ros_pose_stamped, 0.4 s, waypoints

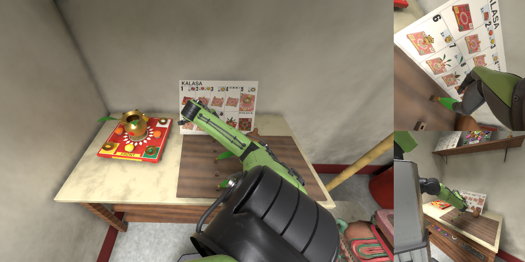R 396 -548 877, -45 -27 -85, 50 -87 1, 14, tips 15 26 124, 15 67 125, 7 43 74, -10 40 66. Base. Head -50 45. Camera 103 -62 1410, 46 -54 -71, -77 -64 0
pose: {position: {x: 0.3956, y: -0.5479, z: 0.8772}, orientation: {x: 0.929, y: 0.248, z: -0.264, w: 0.075}}
gripper: {position: 0.0137}
thumb: {thumb_x: 0.0146, thumb_y: 0.0264, thumb_z: 0.1244}
index: {index_x: 0.0154, index_y: 0.0669, index_z: 0.1253}
middle: {middle_x: 0.0065, middle_y: 0.0432, middle_z: 0.0743}
ring: {ring_x: -0.0100, ring_y: 0.0404, ring_z: 0.0658}
base: {forward: 0.0000, left: 0.0000, turn_left: 0.000}
head: {pan: -0.872, tilt: 0.784}

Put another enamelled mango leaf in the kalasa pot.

pose: {position: {x: 0.3906, y: -0.5519, z: 0.8271}, orientation: {x: 0.915, y: 0.297, z: -0.259, w: 0.089}}
gripper: {position: 0.0139}
thumb: {thumb_x: 0.0148, thumb_y: 0.0263, thumb_z: 0.1244}
index: {index_x: 0.0144, index_y: 0.0675, index_z: 0.1253}
middle: {middle_x: 0.0065, middle_y: 0.0432, middle_z: 0.0744}
ring: {ring_x: -0.0099, ring_y: 0.0404, ring_z: 0.0659}
base: {forward: 0.0000, left: 0.0000, turn_left: 0.001}
